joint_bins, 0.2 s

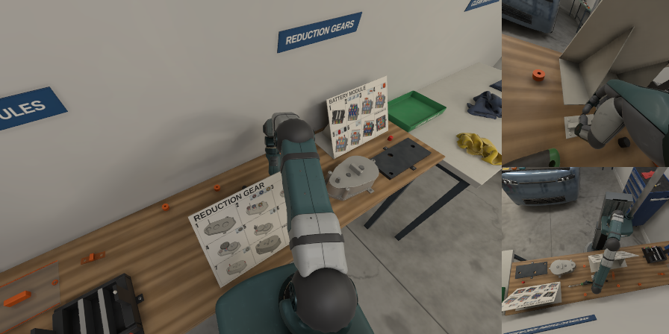R joints 13 70 62 84 -165, 546 -137 51, -4 -15 -99, -90 42 -3, 0, tips 18 35 106, 19 55 108, 6 44 63. Torso joints 765. Base. Head -17 50. Camera 14 150 853, 62 -19 -76, -29 -96 0

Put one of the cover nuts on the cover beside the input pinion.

131 121 135 122 152 1 128 128 128 128 128 128 128 128 128 128 128 128 128 128 128
